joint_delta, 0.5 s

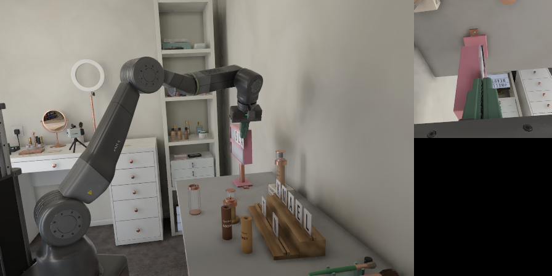R joints -45 43 41 23 84 -62, 517 494 247, -12 43 -90, -96 -28 0, 1. Torso joints 312. Base. Camera 552 -657 457, -15 97 -19, 99 14 -5

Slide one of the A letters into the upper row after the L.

R488509484498500514499 B500500500
